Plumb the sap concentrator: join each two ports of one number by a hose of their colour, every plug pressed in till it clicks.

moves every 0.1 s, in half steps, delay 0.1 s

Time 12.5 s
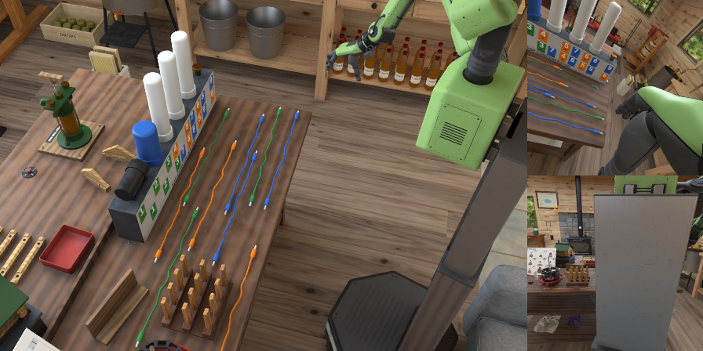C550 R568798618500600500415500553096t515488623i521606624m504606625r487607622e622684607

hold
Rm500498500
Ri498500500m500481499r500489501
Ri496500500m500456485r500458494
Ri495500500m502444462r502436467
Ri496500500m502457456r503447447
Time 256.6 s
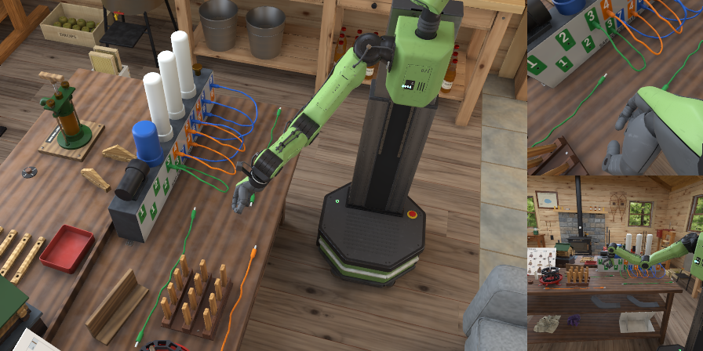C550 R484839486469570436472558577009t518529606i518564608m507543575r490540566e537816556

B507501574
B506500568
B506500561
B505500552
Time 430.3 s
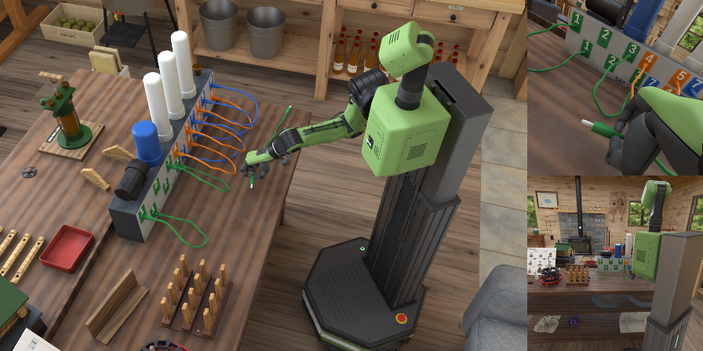C550 R489869558483597485403486517000t518536605i519554607m507544567r490540559e580845603

R479426415458532491500t501511494i502490494
R469430407454528490500t501510495i501491495m500501498r500501499
R462428405452524492500t501508496i498493496
R460424405455518494500t501506497i499494497m500501499r500501499
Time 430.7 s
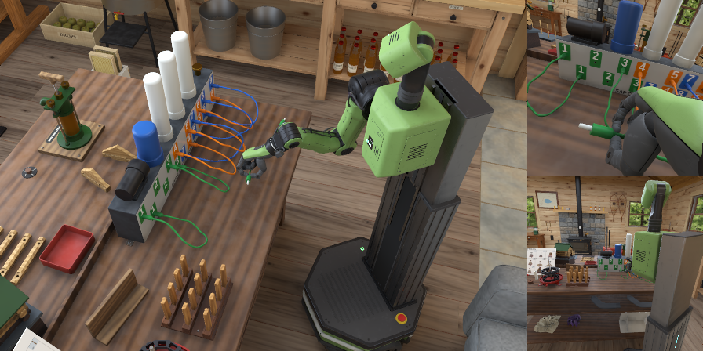C550 R485852542482591463408497539000t517537605i521554607m507544564r490541557e569851583

R461420409457514495500t501507497i500493497r499501499
R462414413461512494500t502509496i501492496
R463410417462510496500t502511495i502490494
R465406418464506497500t502507497i501493496
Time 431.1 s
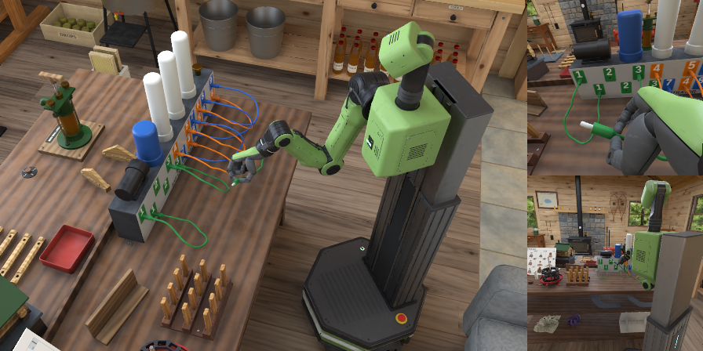C550 R476833520480575437414517548000t517537606i521554608m507545563r489543556e550848555

R469402423466504499500t501509496i499492495
R470396427468504498500t501507497i500493496
R473394431470504498500t502509496i502492496
R473392433471502500500t502507497i502493497
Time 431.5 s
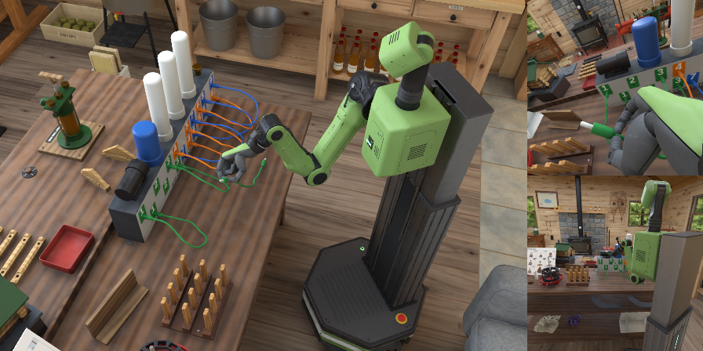C550 R470815506478561424416527546000t517537606i519554608m507545563r489543556e540841542

R476390436471502500500t502509496i502492495
R481388439473502499500t502511495i501490494
R482384443475502499500t502512494i500489493
R483382446475502499500t502513493i501487492
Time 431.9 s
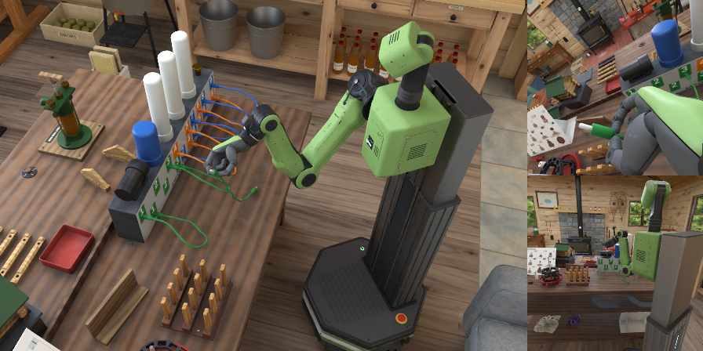C550 R465792492477545414417537541000t517537606i521554608m507545563r489543556e529828529

R484384448477504498500t503515491i503486491
R485396452478504496500
R485414459481506493500i503485491
R479466477487508489500
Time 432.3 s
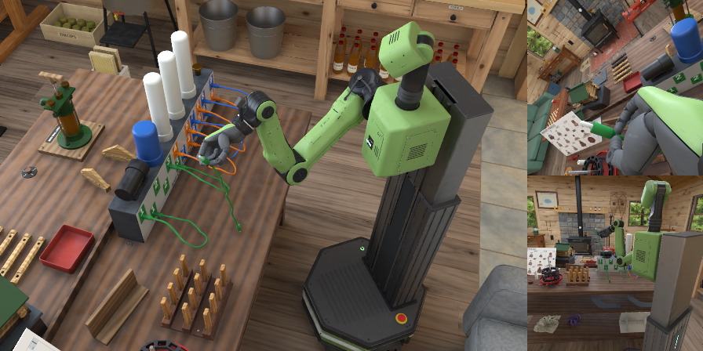C550 R461768481476531408419545537000t517537606i519553608m507545563r489543556e520811520

R472536503498510484500
R468592525505512480500t503516491
R468614536508514477500
R459606546513516478500i503485490
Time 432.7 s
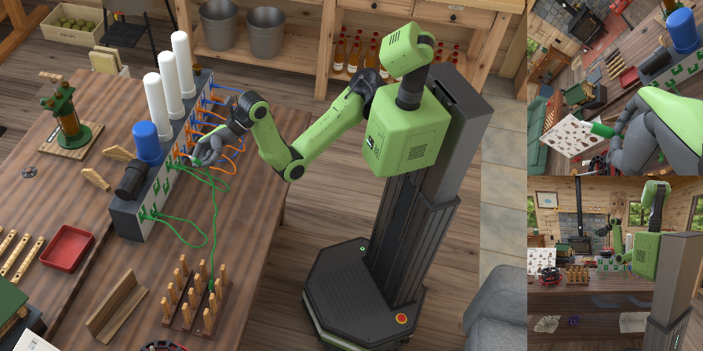C550 R456771480473530409427555540000t517537606i519553608m507545563r489543556e519810521

R442584561518516483500t502512493i502489493
R424568572520520488500t502510495i502491495
R417564576514522490500t501508496i501493496r500501500
R421570575508526490500i502492496
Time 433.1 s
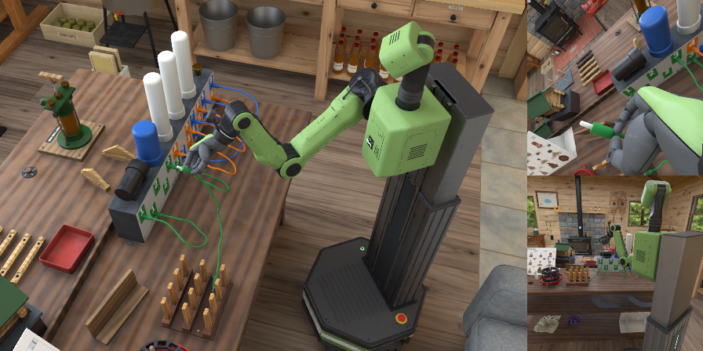C550 R445790492467543416439558554000t517537606i519553608m507545563r489543556e517816532

R429576573504528491500t502510495i502490494
R443586572501530487500t502512494i502489493
R461598569499532482500t502513493i500488492
R480606565498532476500t502515492i501486491
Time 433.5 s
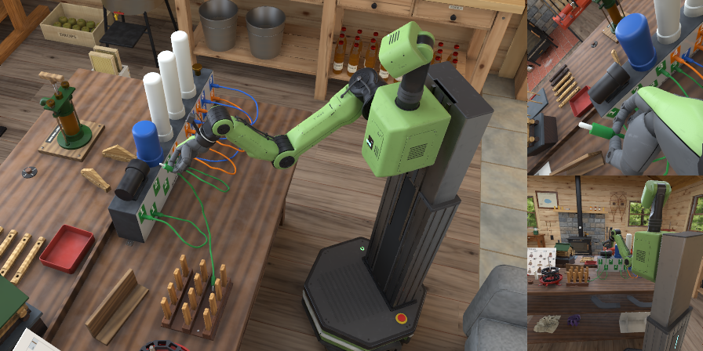C550 R430806507456549425456560566000t517537606i520553608m507545563r489544556e514818543

R498612561498530471500t502510495i502490494
R511612557502528468500t502508496i501493496
R520614552503526466500
R524614549505526464500
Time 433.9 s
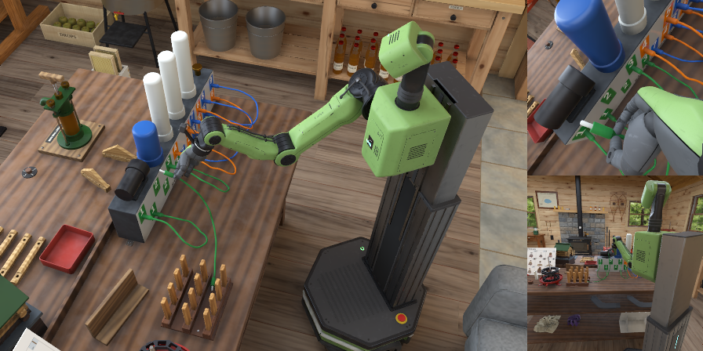C550 R428829519451558435483567573000t517537606i519553608m507545563r489544556e516824550

R523614548507526463500
R517614547508524467500
R511616547509520471500
R500612546507518479500
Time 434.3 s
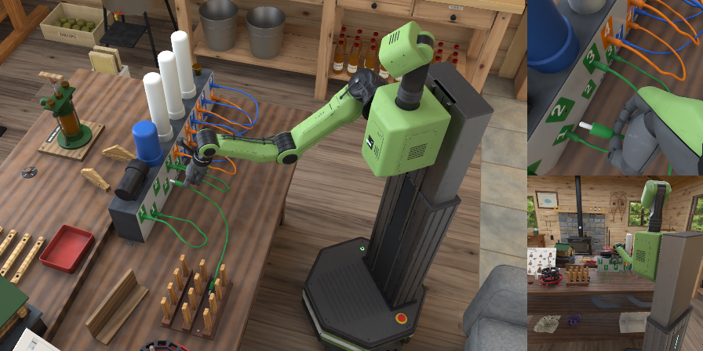C550 R433856530457574447516563576000t517537606i520553608m507545563r489544556e518827554

R488598541504514491500t502509495i501491494
R480580532501510502500t502511494i501489493
R474562526499504511500t502512493i501488492
R474544518498502515500t502514492i501487491
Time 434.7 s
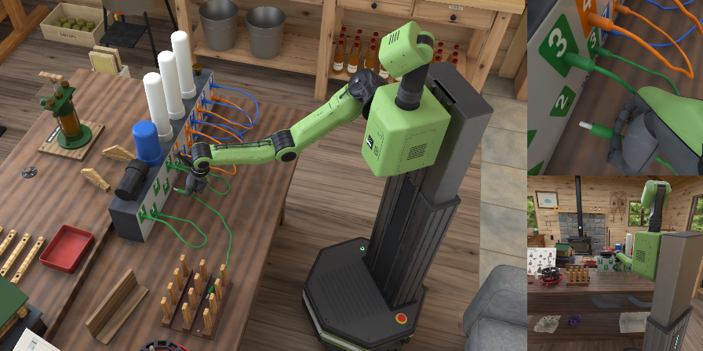C550 R431874537457577453526560575000t517537606i520553608m507545563r489544556e517826556

R475532513498500515500t502515491i501486490
R479520508499500511500t502514492i501487491
Rt502513493i501488492
Rt502511494i502489494
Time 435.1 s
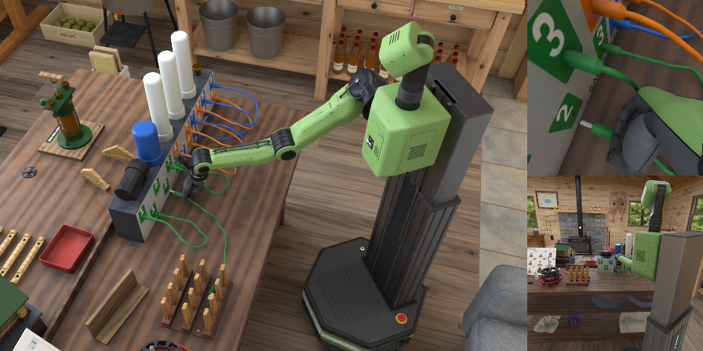C550 R426881541450573453521563575000t517537606i519553608m507545563r489544556e517826558

Rt502509495i501491495
Rt502508496i501492496
Rt502509495i502491495
Rt502508496i502493496
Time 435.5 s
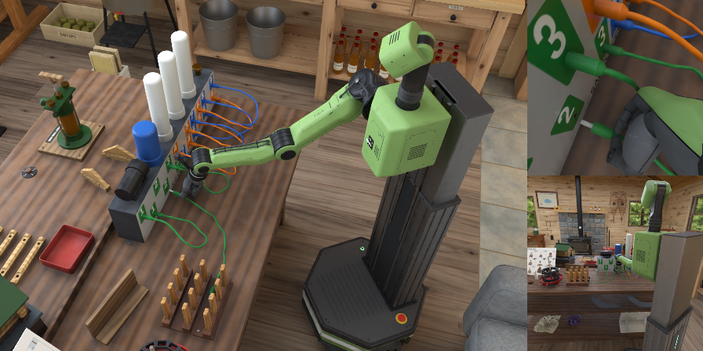C550 R425881541450573453521563575000t517537606i519553608m507545563r489544556e517826558

R499502496i502492495
R499502496
Ri499493496
Rt501509495i497492495
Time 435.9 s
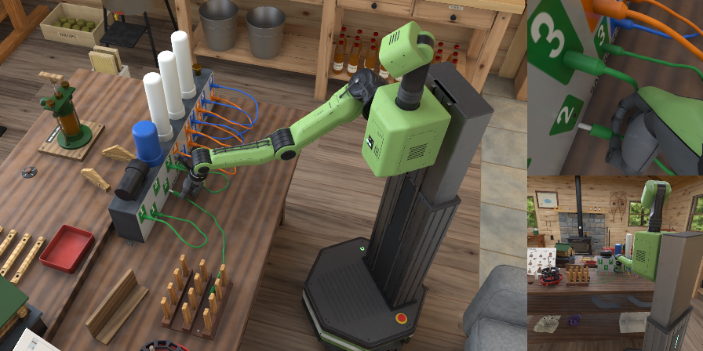C550 R425881541450573453521563575000t518537607i523553608m507545563r489544556e517826558

Rt501510495
Rt501508496i499493496
hold
hold
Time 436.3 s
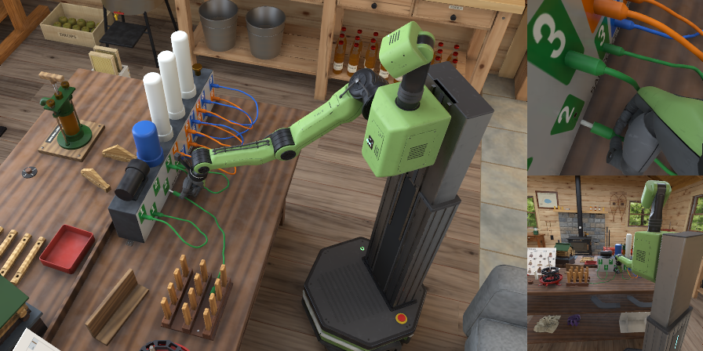C550 R425881541450572453521563575000t516537606i519553608m507545563r489544556e517826558

hold
hold
hold
hold
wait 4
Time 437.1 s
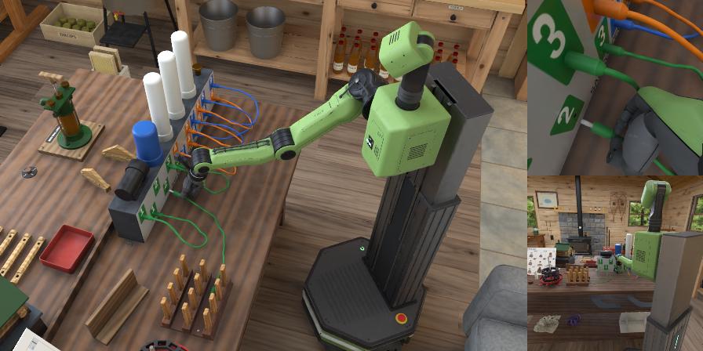C550 R425881541450573453521563575000t516537606i519553608m507545563r489544556e517826558

R497500505
R495500514502500499500
R491500513
R487500506
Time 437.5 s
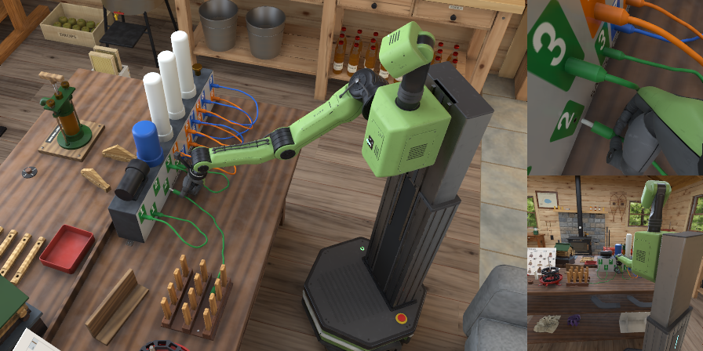C550 R425881543450573454521562575000t516537606i519553608m507545563r489544556e517826559

R484500502
R484500502
R490494501t502510495i502491495
R496488499t502511494i502490493
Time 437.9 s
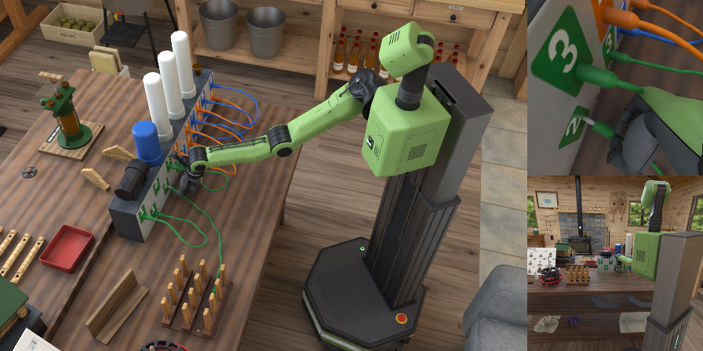C550 R422881544450573454521562575000t516537606i519553608m507545563r489544556e514822558

R498486499t503513493i503488492
R498486499t503514492i502487491
R496484499t503516491i502486490
R494484500i503485490
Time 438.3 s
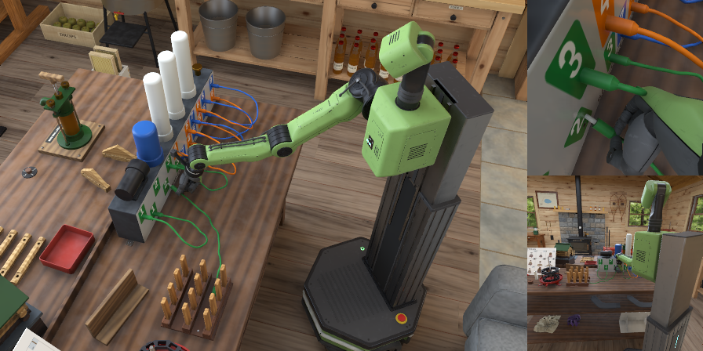C550 R422879544450573454521562575000t516537606i519553608m507545563r489544556e514823559

R488486503500498500500
R487488506t503516491
R489490507
R491492505
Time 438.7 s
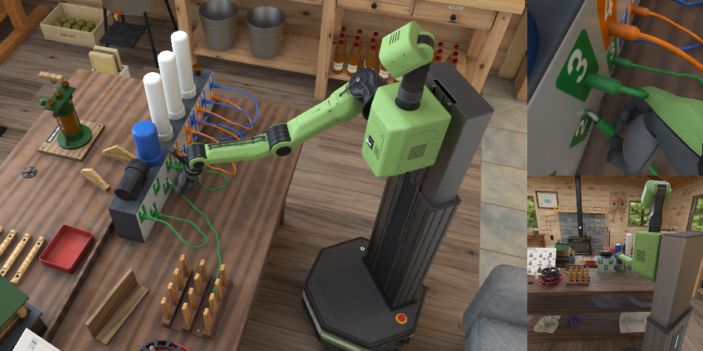C550 R421878544449573454521562575000t517538606i519553608m507545563r489544556e513822559

hold
hold
hold
hold
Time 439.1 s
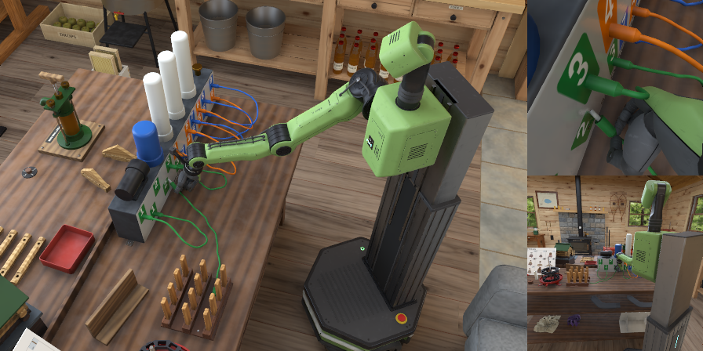C550 R421877545449572454521563575000t516538606i519553608m507545563r489544556e513822559

hold
hold
hold
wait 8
R505494495
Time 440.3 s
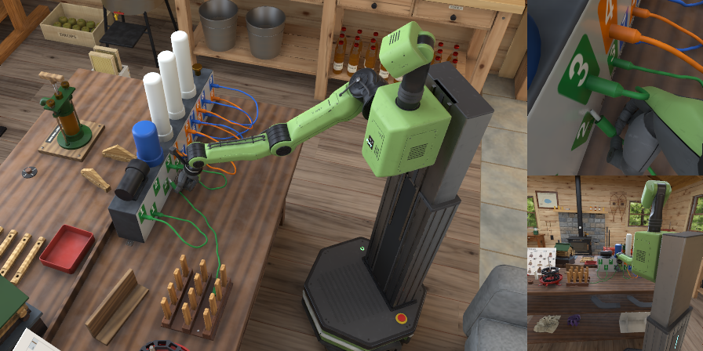C550 R421877545449573454521562575000t516538606i519553608m507545563r489544556e513822559

R514496492
R520498490
R522498490
R526500491
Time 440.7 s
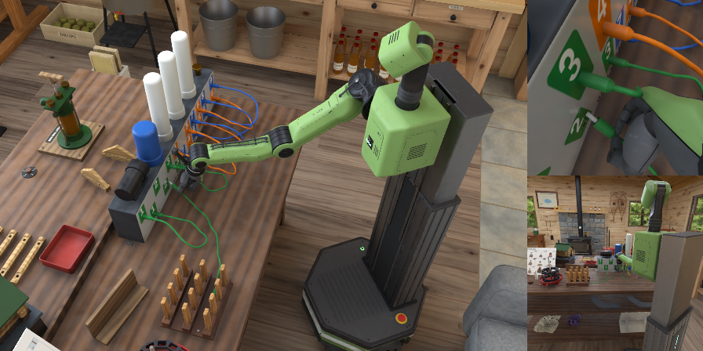C550 R424877544449573454521562575000t516538606i519553608m507545563r489544556e515824559

R525500491t503512494i502489493
R517500495t502507497i501493496
hold
hold
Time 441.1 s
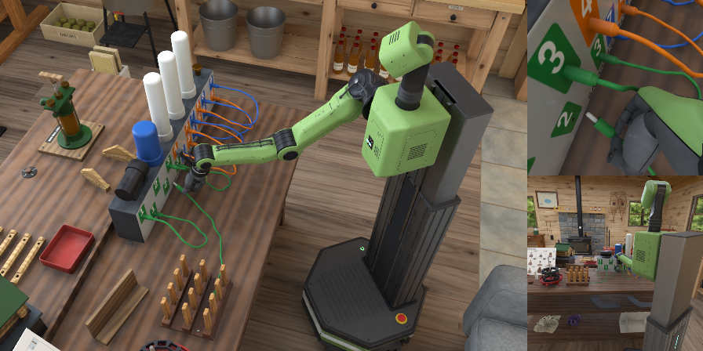C550 R428877542450573454521562576000t516537606i519554608m507545563r489544556e519828560

hold
R499500498
hold
R497504497
R490510494499498498500
R486516493499498496500
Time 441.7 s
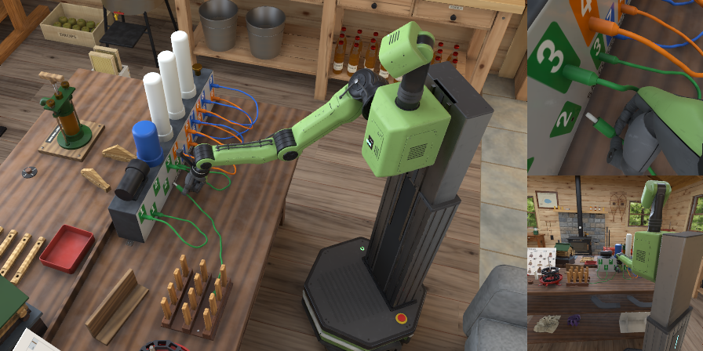C550 R427877542450573453521562576000t516537606i519554608m507545563r489544556e518827559

R485516492499496496500
R485518492499496496500
R485516492499496496500
R486512493
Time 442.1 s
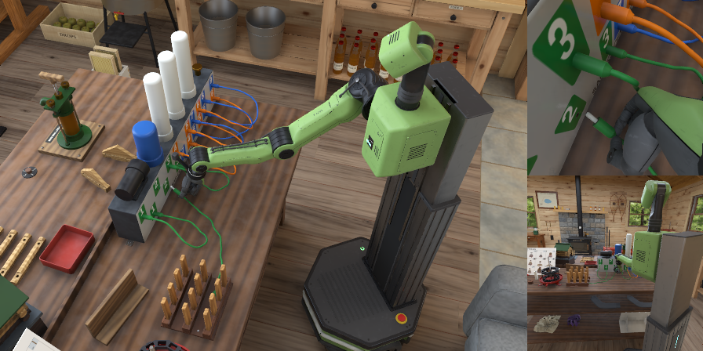C550 R425881541453574452521562576000t516537606i519554608m507545563r489544556e515824557

R485506498
R482502503
R481500505
R486498504
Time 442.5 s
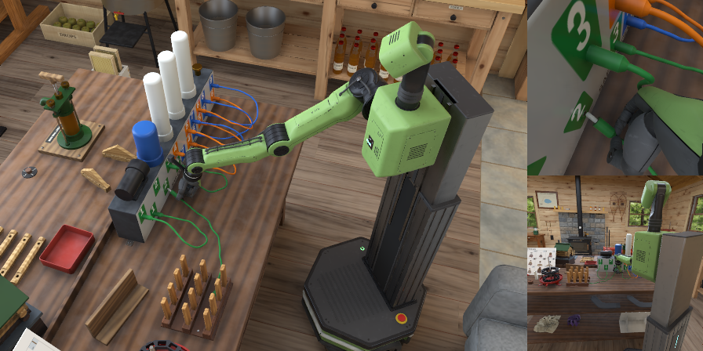C550 R421882541455575451521562576000t516537606i519554608m507545563r489544556e509816556

R497494503
R502488506t503509495i502491494
R502486508502500499500t503511494i502489493
R500484508t503512493i502488492
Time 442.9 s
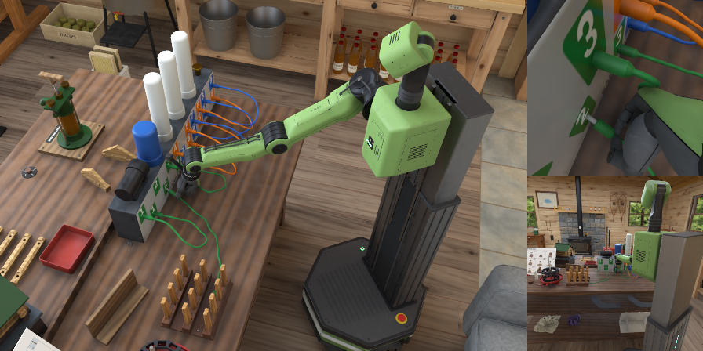C550 R422881542455575452521561576000t517537606i521554609m507545563r489544556e510818556

R496482509t502514492i500486491
R497482511502500499500t503515491i502485490
R495484512t504516491
R492484515i503485489
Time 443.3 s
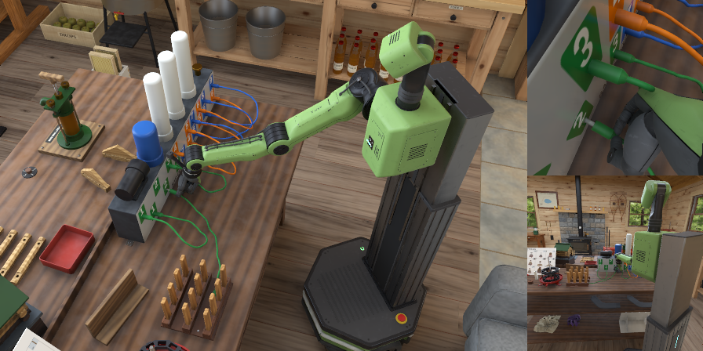C550 R422880543456576453521560577000t516538606i519553608m507545563r489544556e511819557

R485484514
R485486512t504516490
hold
R489492507
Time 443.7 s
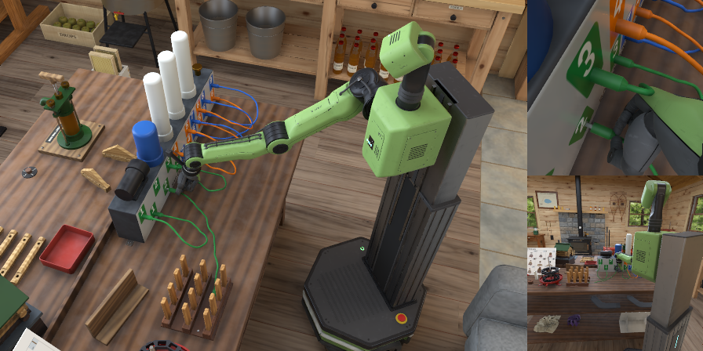C550 R421878544455576453522560577000t516538606i519553608m507545563r489544556e510818558

R491490506500498500500
hold
hold
R491492505
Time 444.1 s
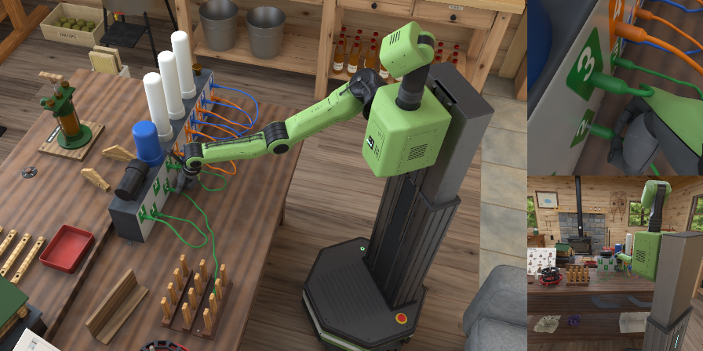C550 R421878545454576454522560577000t516538606i519553608m507545563r489544556e511818558

hold
hold
R485486506
R479480508
R477482506
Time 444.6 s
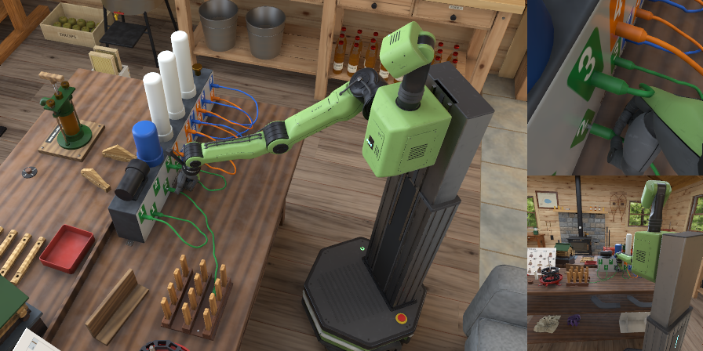C550 R421878545455576454522560577000t516538606i519554608m507545563r489544556e510817558

R474486503
R473488507
R474488511
hold
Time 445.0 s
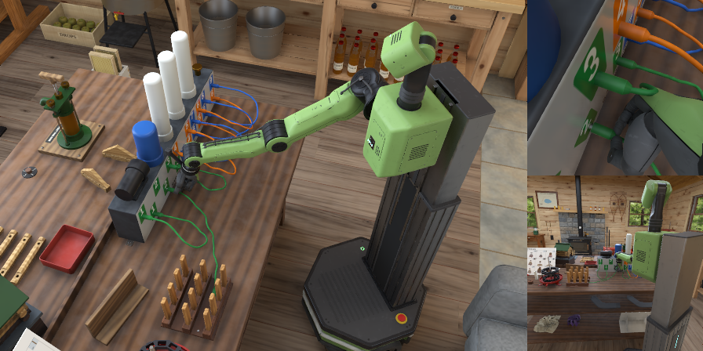C550 R420878545455576453522560577000t516538606i519554608m507545563r489544556e509815557

R476482511
hold
hold
hold
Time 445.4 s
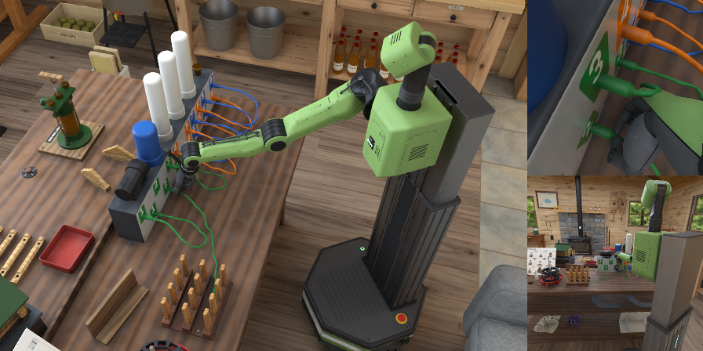C550 R420878545455576453522560577000t516538606i519554608m507545563r489544556e508814557

hold
hold
hold
hold
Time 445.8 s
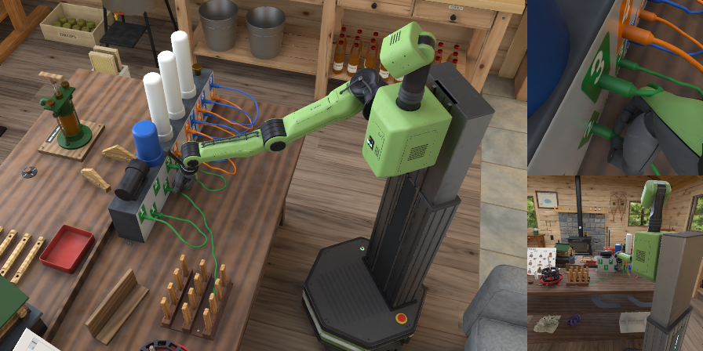C550 R420878545455576453522560577000t516538607i519554608m507545563r489544556e508814557

hold
hold
R490492503t504515491i504485490r500499500
R498496501t503509495i502492494m500499503r501498503
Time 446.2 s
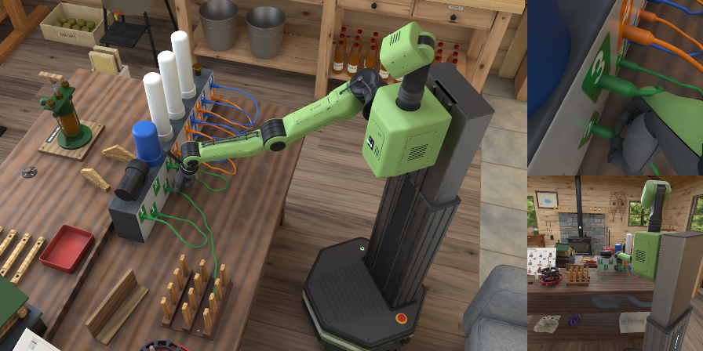C550 R420878545455576453521560577000t516538607i519553608m507545563r489544556e509815558

R502498499t502499498i500504498m500499504r501499505
R505500496t502492501i499510499m500499510r501498509
R506496498t501492500i498511499m500499509r500498507
R508496500t500492501r500499505
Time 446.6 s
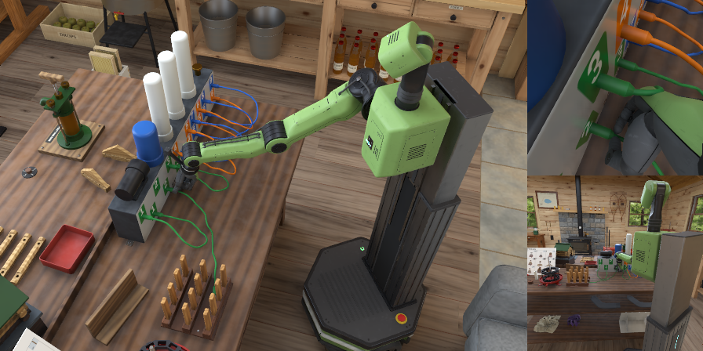C550 R420878545455576453521560577003t518533607i519559607m507543569r490541562e510817558

R510486506502500499500t500497500
R513474509504500499500i500500501r500500501
R515448510503498497500t500501500
R516426506504494499500
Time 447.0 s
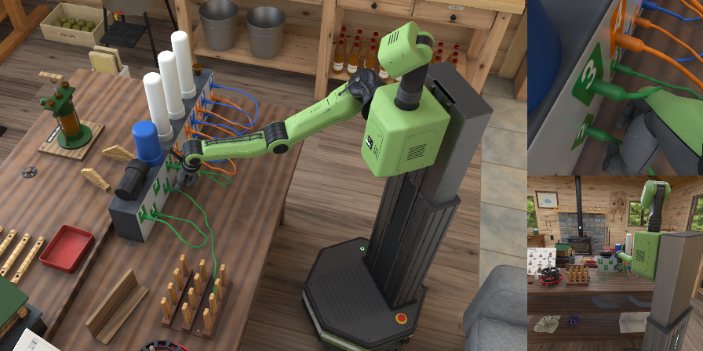C550 R422875546457578454522558578010t517529607i518565608m507543574r490541566e511819559

R513420501506482513500
R512424499507468527500
R529438498512458530500
R551450498517454524500
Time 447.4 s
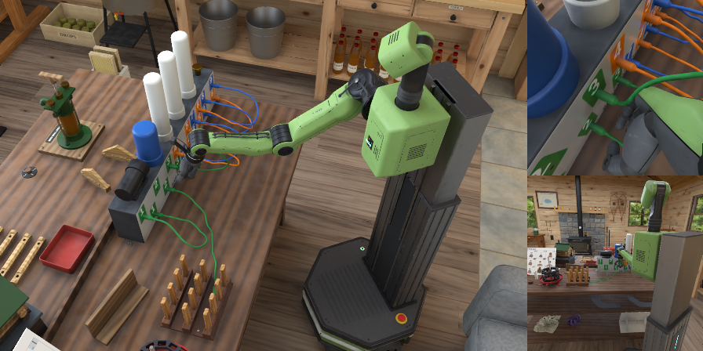C550 R425861546456575451503556583009t517529607i518564608m507543574r490540566e515825562

R582466498521452517500
R603474499521456509500
R608482500518466504500
R591488500513476501500i500500499
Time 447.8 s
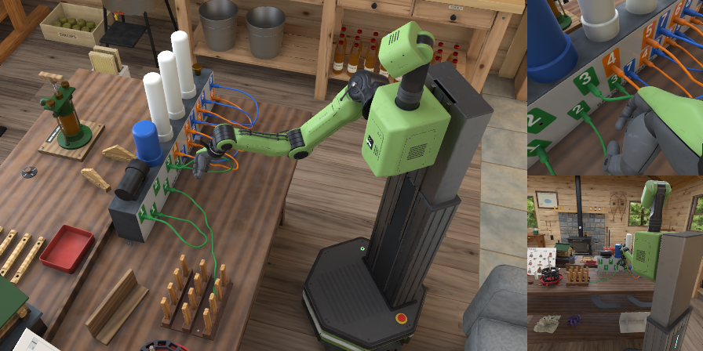C550 R444854546465578449470542586009t517529607i518564608m507543574r490540566e532839570

R556496499508486498500
hold
hold
hold
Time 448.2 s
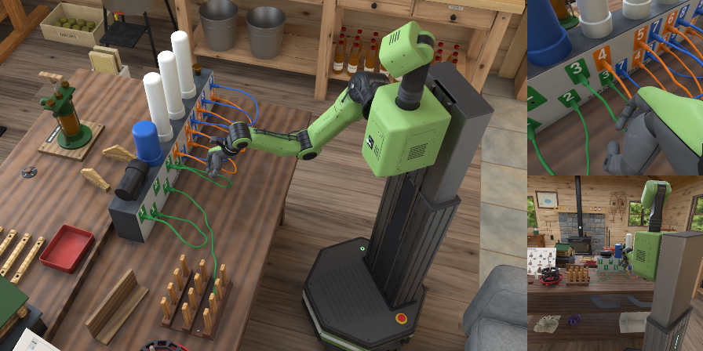C550 R451854546468580450465539585009t517529607i518564607m507543574r490540566e536842572

R502500499
hold
hold
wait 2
R502498499
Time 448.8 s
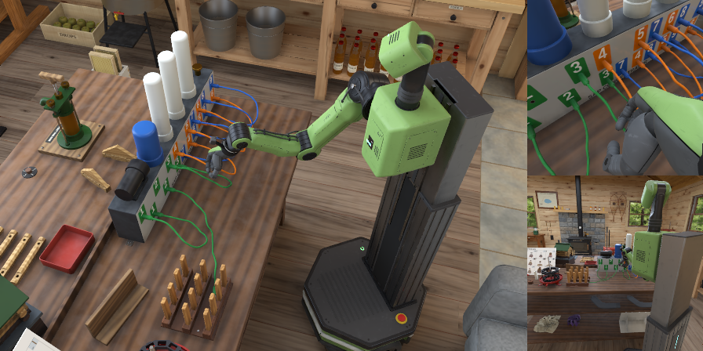C550 R452854546468580450465539585009t517529607i518564607m507543574r490540566e536842572

B500500504
B500500515
B500500532
R499500496 B500500549
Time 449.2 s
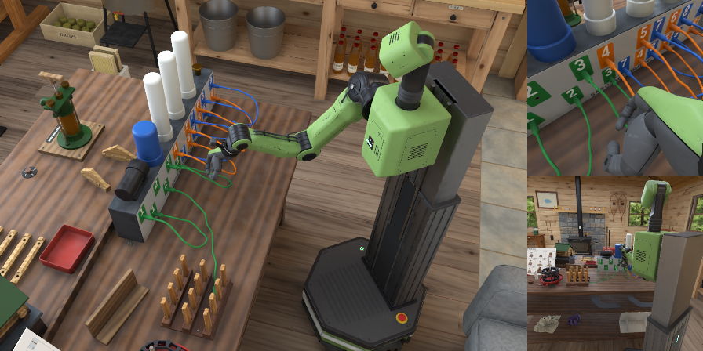C550 R452854542470580449463540584009t517529607i518564607m507543574r490540566e536842571

B500500562
R499500496500498500500 B500500570
B500500574
B500500573
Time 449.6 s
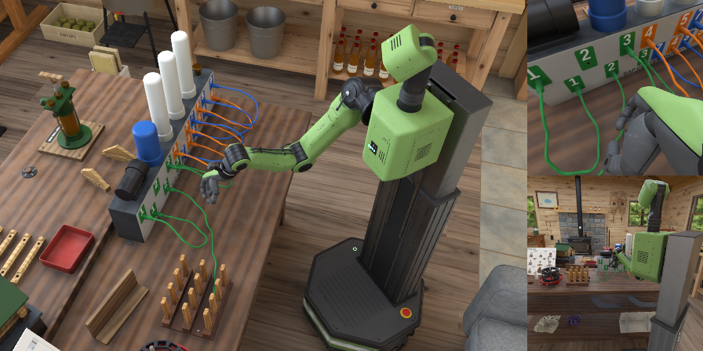C550 R452854509481580443446540574009t517529607i518564607m507543574r490540566e529842554

B500500568
B500500559
B500500546
B500500530
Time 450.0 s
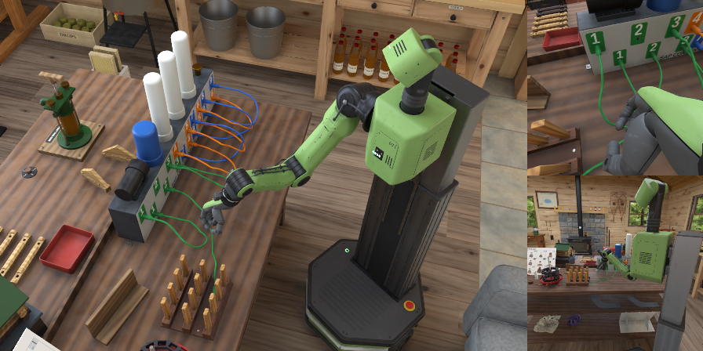C550 R459854482491580441434539564009t517529607i518564607m507543574r490540566e526842539

R500500502 B500500513
R499500504500502500500
hold
hold
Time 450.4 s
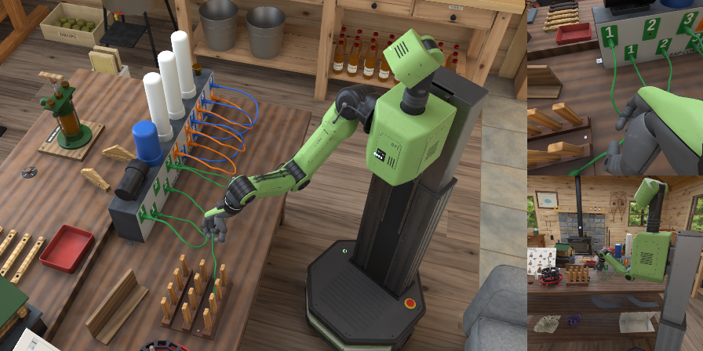C550 R460854479492580441433539563009t517529607i518564607m507543574r490540566e526842538

hold
hold
R499508494502482511500
R500516488507462519500
